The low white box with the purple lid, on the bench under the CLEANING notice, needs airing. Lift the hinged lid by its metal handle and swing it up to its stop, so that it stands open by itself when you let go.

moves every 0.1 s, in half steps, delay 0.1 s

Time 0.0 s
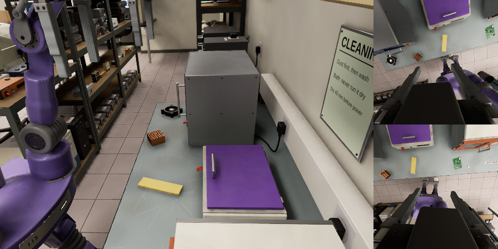C529 R452531361500600500478500402080e381529356 L469535432500600500478500402080e391526439

hold
R502502501 L501504498502504496500
R507506503 L503510497505510493500
R514514508503498499500 L508520492509518489500
R523524512505498498500 L513532486511524485500
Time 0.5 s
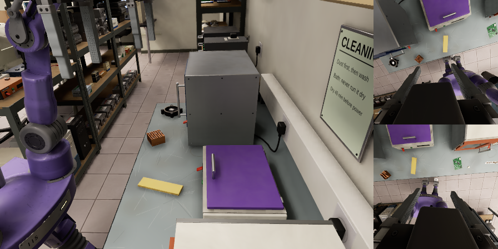C529 R454532362500600501479501402080e380529356 L470537431505600504471505405080e385525440

R533534514507498499500 L518544479514528482500
R542544518507498499500 L522556473515530480500
R552556522508496497500 L527568468513530479500
R556564526508496497460 L530576465512528481460
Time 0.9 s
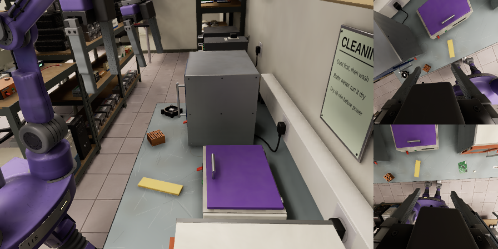C529 R463542366502600506481506402080e377528356 L475549426521597512452520415080e371524443

R557568524510496498460 L531578463514528482460
R559572525512496497460 L532576461514528482460
R558576522510496496460 L532574461512530481460
R554578521510494496460 L533574464512530481460
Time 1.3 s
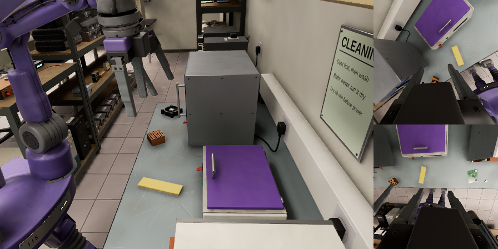C529 R476559371503599514484514402049e378528356 L482567417537591515439537430049e365524447

R554580521512494497460 L533574464514528482500
R555584519512496497465 L533574462514528482500
R553586518510496496500 L536572461512530481500
R551588517510496496500 L535570463513530479500
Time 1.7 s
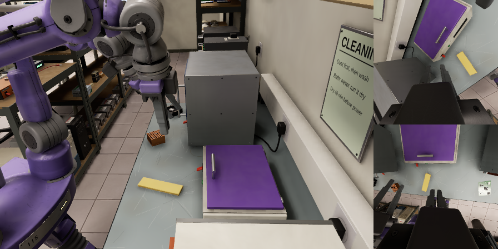C529 R488577376505597523488523403000e382530356 L490583409553583515432553450023e365524449

R549590517512496498500 L535568465515528480500
R547588513510496498500 L535564465514528482500
R544582510510496498500 L533556468512530481500
R535572509510496498500 L529548473512530481500
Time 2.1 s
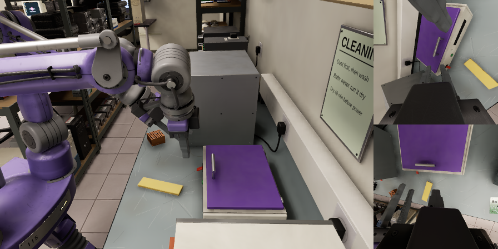C529 R498597379506595531492531405000e390534356 L498598402568573510432568472023e370524447

R527560507508496497500 L523540477514528482500
R524552506506496496500 L519532480514528482500
R520540504505498498500 L516522483513528484500
R514528504504498500500 L514514488511526485500
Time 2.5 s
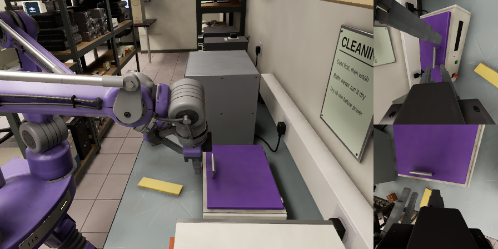C529 R503609380507593536495536407000e396537355 L502605397578562501438578494023e373524445

R507516503 L508510492507518488500
R502508501 L502504496505508493500
L500500500
L500500500500502500500
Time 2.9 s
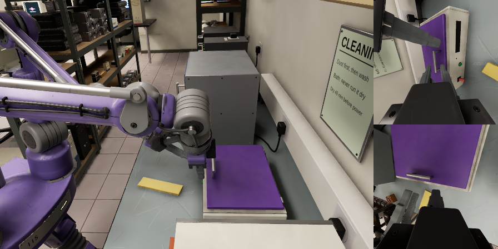C529 R504611381507593537496538407000e397538355 L503606396582557497443582503023e374524444

hold
hold
R502504501 L509506499
R502510501 L520512500
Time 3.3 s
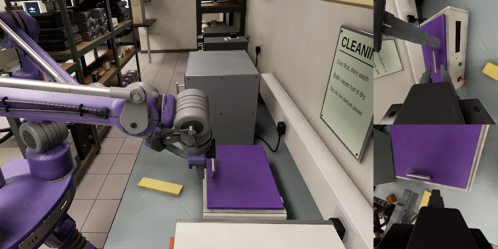C529 R504611381507593537496537407000e397538355 L504607396582557496443582503023e375524444

R502518501 L535520500
R504524500 L544526499
R504528500 L542528498
R502530501 L536524498
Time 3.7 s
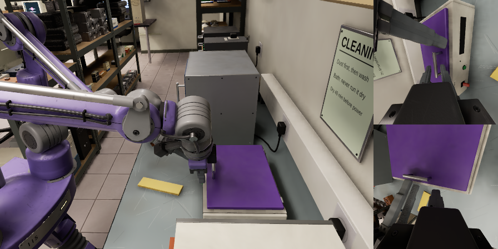C529 R505616381507593537496537407000e399539355 L513612396582557496443582503023e384525439

R500526500 L525516498
R500520500 L515510500500500500477
R500518500
R500518500
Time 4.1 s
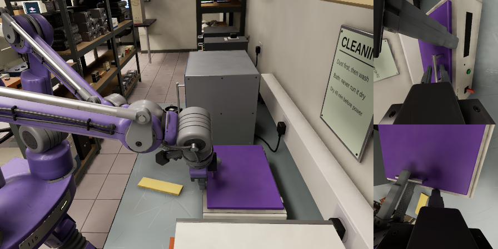C529 R505621381507593537496538407000e400539355 L517614396582557496443582503010e388526437

R500512500
L500500500
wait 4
R500516500 L500494500499500502500
R500520500 L503486499500500504500
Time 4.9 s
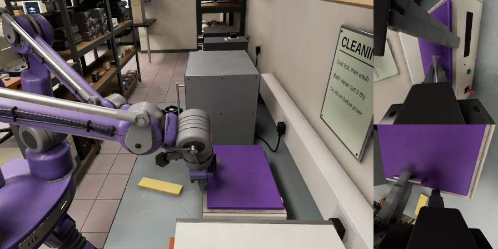C529 R505621381507592537496538408000e400539355 L517614396582557496443582503010e388526437

R500522500 L507476499500500504500
R500524500 L509468499500500504500
L512468498501500507500
R498520499 L516462498501500507500
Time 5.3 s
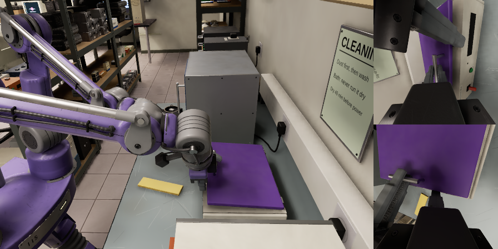C529 R505621381508592538496538408000e400539355 L518610396579562496438579503010e386525438

R499502493498504495500 L522454499501500509500
R497474486497506486500 L531448498501500513500
R508438475499510478500 L543442496500500515500
R525414467498512473500 L552442496502500516500
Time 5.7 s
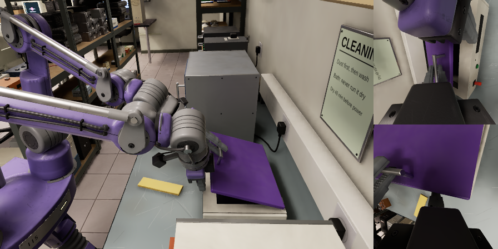C529 R505617379516592536496537407000e393535355 L523599395572570497430572503010e388526437

R545412465498512469500 L561446495501500518500
R562418467498512469500 L570452495501500518500
R576426469498512469500 L574460494502500516500
R586434471498514469500 L574468494500500515500
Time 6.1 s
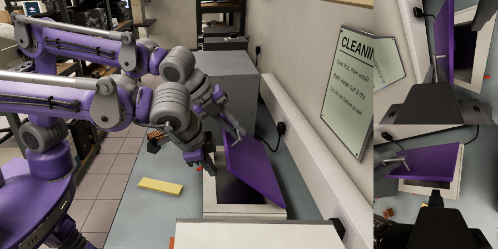C529 R516598372540586533496537407000e389533354 L536587395560580498420560504010e404531432

R588446477500514470500 L568478494501502513500
R581456484500512470500 L559486494500500511510
R560470491499510471500 L545492497499500508508
R536482496499510476500 L531496498500502504500
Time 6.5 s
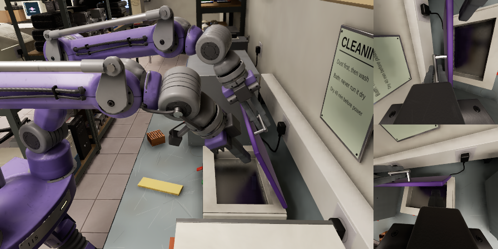C529 R534587367561575527495538407000e392535353 L549583394551586498414551504020e422543427

R515492500500506485500 L515498500
L504500500
hold
hold
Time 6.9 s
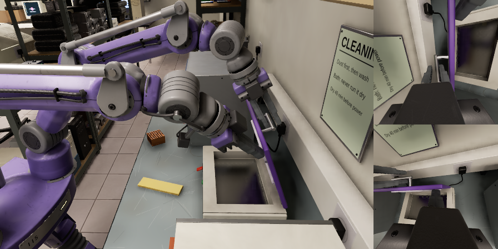C529 R538585367568569525496538408000e391534354 L552582394550587497413550504018e425546426

hold
L500500500
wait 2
R503500499499504493500 L491486501
R505500498497506486500 L482470501
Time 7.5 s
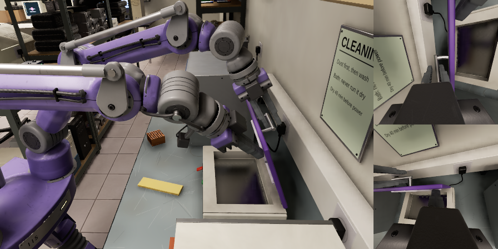C529 R538585367570567524495538407000e390534354 L552581394550587497414550504018e424545426

R509496499498506484500 L472454504
R517494501501506483500 L465448505
R533490499501506483500 L459456509
R546488498498508484500 L454470515500500500540
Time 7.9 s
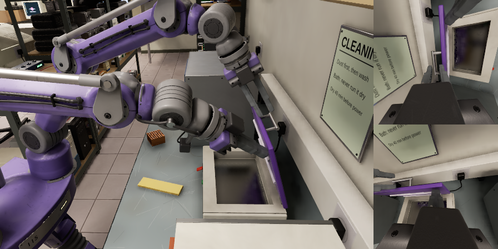C529 R542584367579558520496538408000e390533354 L544571395550587497414550505018e419541427

R557490498498508484500 L446486525500500500540
R562492498499506482500 L438498533500500500540
R555496497499506482500 L439508535500500500540
R545500497500506485500 L446512531499500502537
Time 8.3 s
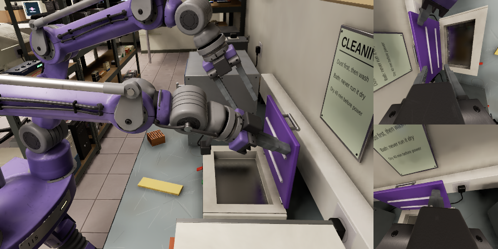C529 R555582366587547515496537407000e397538355 L531570401551586497414551504057e402531433

R527502498499504491500 L458512523
R512502498500502496500 L473508517
R493498497 L488504508
R472492495500500500540
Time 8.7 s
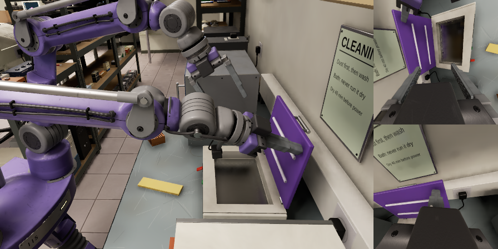C529 R558582366589543513496538407000e399539355 L524571405550587497414550504080e395528436

R445486492500500500540
R424482490500500500540 L500500500
R423482491500500500540
R436486492499500502540
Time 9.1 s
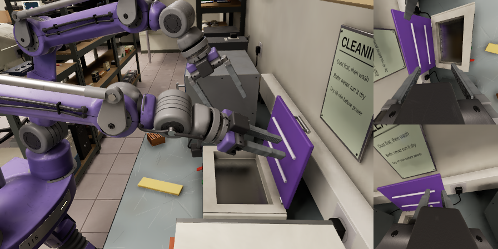C529 R543578364589543513496538407043e385531354 L524571405550587497413550504080e395528436

R466492494499500502537
hold
hold
hold
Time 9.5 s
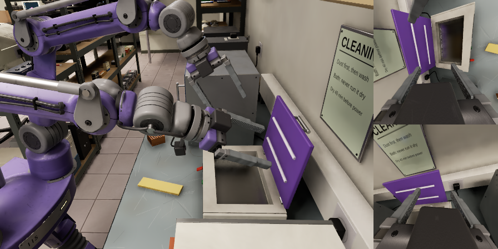C529 R539577363589544513496537407080e381529354 L525572405550587497413550504080e395528436

hold
hold
hold
hold
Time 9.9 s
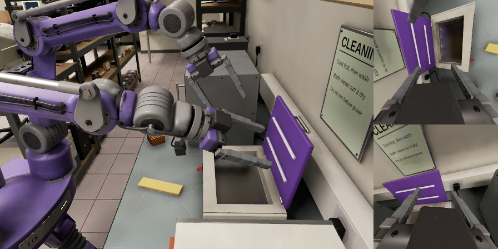C529 R539577363589544513496537407080e381529354 L525572405550587497413550504080e395528436

hold
hold
hold
hold
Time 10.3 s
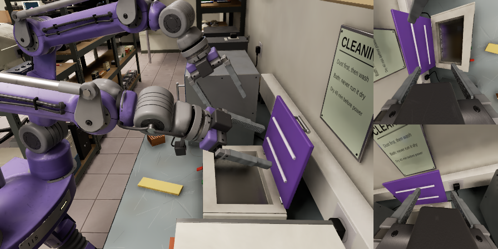C529 R539577363589544513496537407080e381529354 L525572405550587497413550504080e395528436

hold
hold
hold
hold
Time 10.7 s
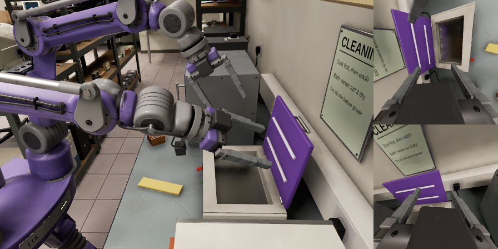C529 R539577363589544513496537407080e381529354 L525572405550587497413550504080e395528436

done
